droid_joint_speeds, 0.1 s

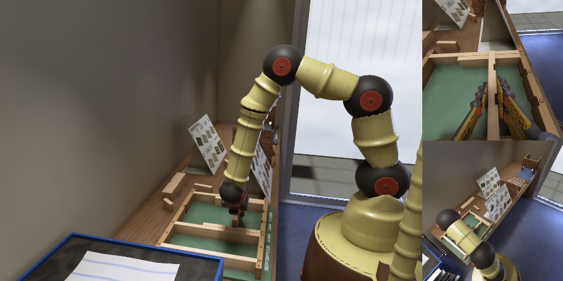R joints -10 18 43 107 -85 48 -15, 492 -129 879, 19 -72 -67, -97 -25 0, 18. Torso joints 245. Base. Camera 103 880 1506, 44 -85 -30, -89 -46 2

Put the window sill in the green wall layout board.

[0.00, 0.00, 0.00, 0.00, 0.00, 0.00, 0.00, 0.94, 0.000, 0.000, 0.000, 0.00]
